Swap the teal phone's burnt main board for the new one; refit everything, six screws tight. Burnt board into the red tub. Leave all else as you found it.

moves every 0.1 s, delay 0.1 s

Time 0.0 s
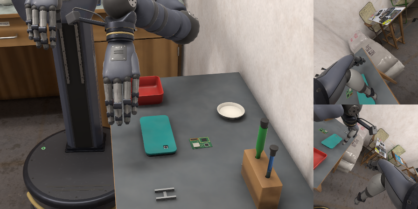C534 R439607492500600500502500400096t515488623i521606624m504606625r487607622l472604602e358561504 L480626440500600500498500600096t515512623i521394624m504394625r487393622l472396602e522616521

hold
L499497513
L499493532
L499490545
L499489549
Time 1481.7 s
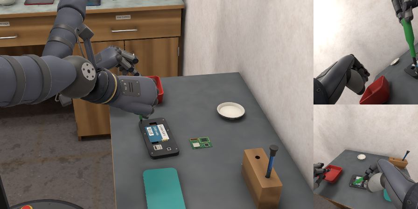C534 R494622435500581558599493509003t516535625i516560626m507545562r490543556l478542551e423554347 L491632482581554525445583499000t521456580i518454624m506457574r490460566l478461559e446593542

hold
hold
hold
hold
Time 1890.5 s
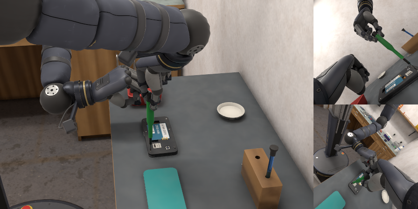C534 R500617427500600501456499590001t515537624i516562625m507545563r490543556l478542551e458539360 L499632456585549519449586506000t521456581i517452624m506456574r490460566l477462560e434597521

R499503498500533500500e480494482
R499504499500534500500
R499504499499535500500
R499504499499534500500
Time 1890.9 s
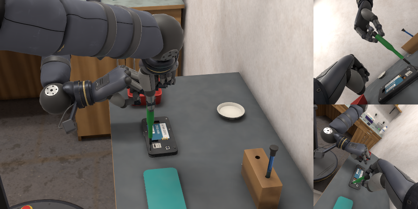C534 R500617427501600501501499600001t515537624i516562625m507545563r490543556l478542551e450537353 L499632456585549519449586506000t521456581i517452624m506456574r490460566l477462560e434597521

R498504499500532500500
R498504500501529500500e488501493
R499503500501526500500e486509494
R499503500500521500500
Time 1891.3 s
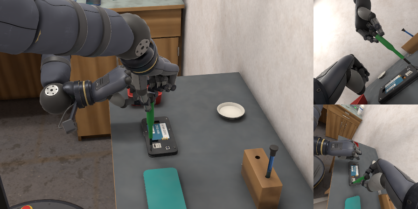C534 R499617427501600500546499589001t515537624i516562625m507545563r490543556l478542551e445535349 L499632456585549519449586506000t521456581i517452624m506456574r490460566l477462560e434597521

R499503499499514500500
hold
R500503500500502500500
R500503500
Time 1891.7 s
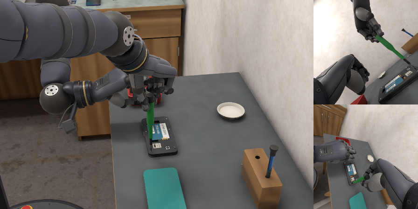C534 R499617427501600500564499577001t515537624i516562625m507545563r490543556l478542551e441538348 L499632456585549519449586506000t521456581i517452624m506456574r490460566l477462560e434597521

hold
R500502499
R500500499
R500498500
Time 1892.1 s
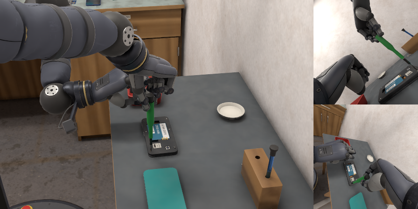C534 R499617427501600501564499577001t515537624i516562625m507545563r490543556l478542551e441538348 L499632456585549519449586506000t521456581i517452624m506456574r490460566l477462560e434597521

R500496500
R499496500500493500500
R499498500500481500500
R500499500500474500500
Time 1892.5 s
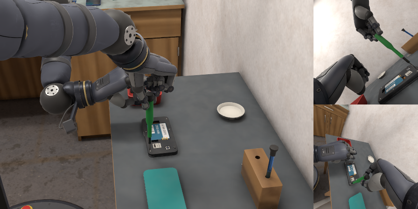C534 R499616426501600500558499581001t516537624i516562625m507545563r490543556l478542551e441537347 L499632456585549519449586506000t521456581i517452624m506456574r490460566l477462560e434597521

R502500500500472500500
R501500501501471500500
R501499501501470500500
R500500501500463500500
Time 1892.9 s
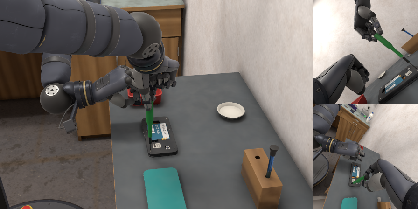C534 R499616426501600501515499599001t516537624i516562625m507545563r490543556l478542551e447535351 L499632456585549519449586506000t521456581i517452624m506456574r490460566l477462560e434597521

R501500501500452500500
R501500502501445500500
R502500502501443500500e537506536
R501500502500443500500
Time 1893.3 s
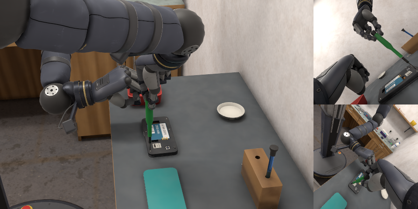C534 R499616427500600503451498587001t516537624i516562625m507545563r490543556l478542551e456540358 L499632456585549519449586506000t521456581i517452624m506456574r490460566l477462560e434597521

R501499501499444500500
R500500501499444500500e530498540
R500500501499444499500
R501500501499451499500e520493531
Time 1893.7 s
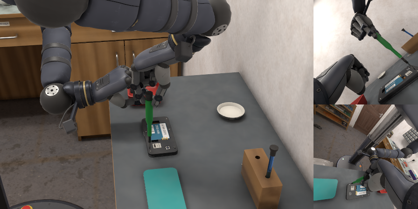C534 R499616428498600502401498513001t516537624i516562625m507545563r490543556l478542551e473540378 L499632456585549519449586506000t521456581i517452624m506456574r490460566l477462560e434597521

R501500500499463499500
R500500500499478500500
R499501500499491500500
R500501499
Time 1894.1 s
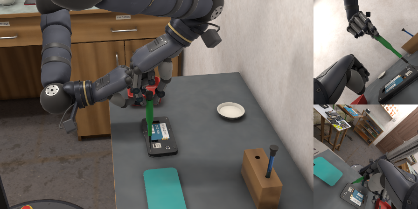C534 R500616428497600501403498477001t516537624i516562625m507545563r490543556l478542551e477538384 L499632456585549519449586506000t521456581i517452624m506456574r490460566l477462560e434597521

hold
R500501500
hold
hold
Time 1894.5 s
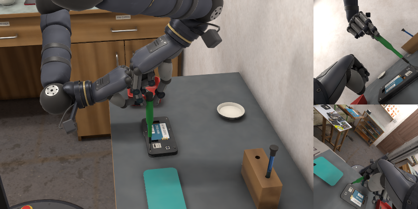C534 R500616428498600501403498476001t516537624i516562625m507545563r490543556l478542551e477538384 L499632456585549519449586506000t521456581i517452624m506456574r490460566l477462560e434597521

R500500500
hold
hold
R500501500
R500501501
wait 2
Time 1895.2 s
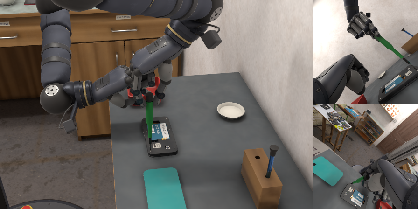C534 R500616428498600501403498477001t516537624i516562625m507545563r490543556l478542551e477539384 L499632456585549519449586506000t521456581i517452624m506456574r490460566l477462560e434597521

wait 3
R500501500
R500502500
hold
hold
R500499500
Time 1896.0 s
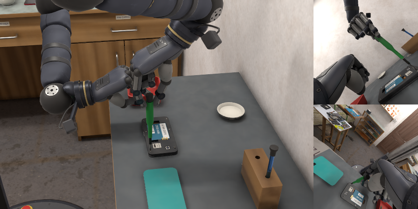C534 R500617428498600500403498477001t516537624i516562625m507545563r490543556l478542551e477539385 L499632456585549519449586506000t521456581i517452624m506456574r490460566l477462560e434597521

R500498500
hold
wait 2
R500501500
R500502500
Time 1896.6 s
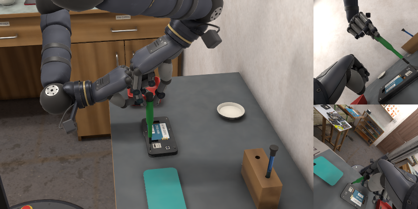C534 R500616428498600501403498477001t516537624i516562625m507545563r490543556l478542551e477539384 L499632456585549519449586506000t521456581i517452624m506456574r490460566l477462560e434597521

R500502500
hold
hold
R500499501
R500498501
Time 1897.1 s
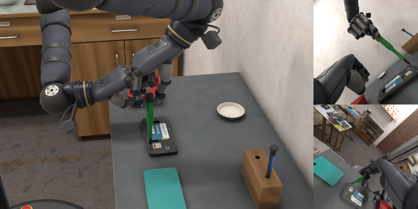C534 R500617428498600500403498477001t516537624i516562625m507545563r490543556l478542551e477539385 L499632456585549519449586506000t521456581i517452624m506456574r490460566l477462560e434597521

hold
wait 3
R500500499
hold
hold
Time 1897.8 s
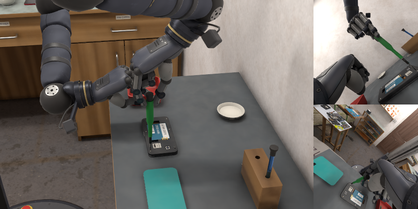C534 R500616428498600501403498477001t516537624i516562625m507545563r490543556l478542551e477539384 L499632456585549519449586506000t521456581i517452624m506456574r490460566l477462560e434597521

hold
hold
R499500501
hold
hold
R500500500
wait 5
R500501500
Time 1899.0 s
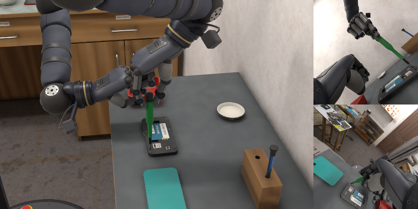C534 R500616428498600501403498477001t516537624i516562625m507545563r490543556l478542551e477539384 L499632456585549519449586506000t521456581i517452624m506456574r490460566l477462560e434597521

R500502500
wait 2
R500502500
hold
R500502500
R500503500500501500500
R500503500500507500500
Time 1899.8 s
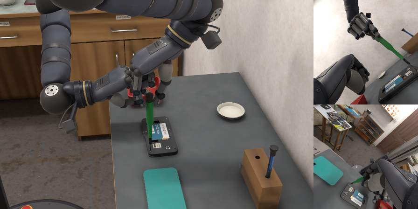C534 R500617428498600500403498477001t516537624i516562625m507545563r490543556l478542551e477539385 L499632456585549519449586506000t521456581i517452624m506456574r490460566l477462560e434597521

R500502499500514500500
R501503498500523500500e494500488
R501503498500531500500
R500502498500534500500
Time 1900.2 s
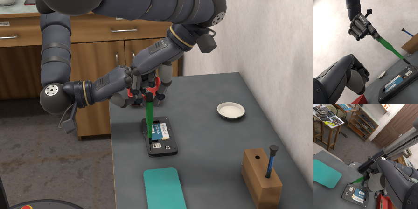C534 R500617428498600501400498496001t515537624i516562625m507545563r490543556l478542551e475539382 L499632456585549519449586506000t521456581i517452624m506456574r490460566l477462560e434597521

R500503498500534500500
R500503498500534500500
R499502499501534500500e482501475
R499502498501535500500
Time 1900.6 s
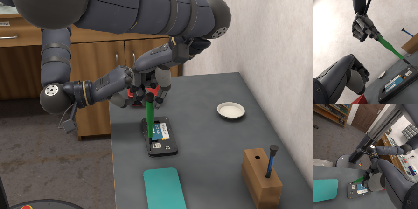C534 R500617427499600501410498544001t516537624i516562625m507545563r490543556l478542551e469541373 L499632456585549519449586506000t521456581i517452624m506456574r490460566l477462560e434597521

R500503498500533500500
R500503498500527500500
R499502499500520500500
R500502500500511500500
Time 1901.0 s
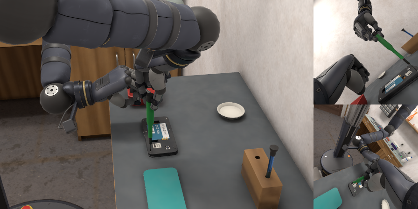C534 R500617427500600502439498579001t516537624i516562625m507545563r490543556l478542551e462541364 L499632456585549519449586506000t521456581i517452624m506456574r490460566l477462560e434597521

R500503500500504500500
hold
hold
R500502499500507500500
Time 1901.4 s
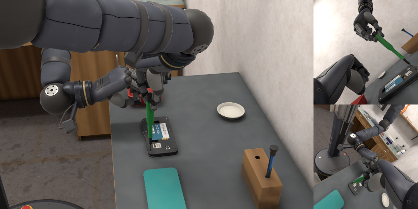C534 R500617427500600502447498585001t516537624i516562625m507545563r490543556l478542551e459541362 L499632456585549519449586506000t521456581i517452624m506456574r490460566l477462560e434597521

R499503499500515500500e491497490
R498503498500524500500
R498502498500531500500
R498503498500534500500
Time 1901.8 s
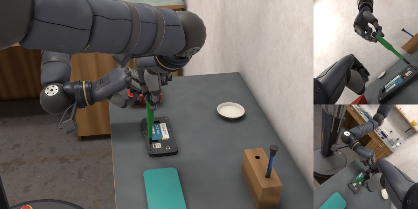C534 R500617427501600502471498596001t516537624i516562625m507545563r490543556l478542551e453540356 L499632456585549519449586506000t521456581i517452624m506456574r490460566l477462560e434597521

R499503499500534500500e481492484
R499503499500534500500
R499503499500534500500
R498503499500532500500
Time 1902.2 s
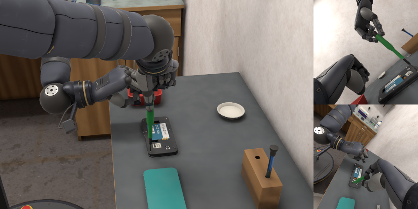C534 R499617426502600501520498598001t516537624i516562625m507545563r490543556l478542551e446536350 L499632456585549519449586506000t521456581i517452624m506456574r490460566l477462560e434597521

R497503500500530500500e486502492
R498503500500526500500
R499503500500521500500
R500503500500514500500
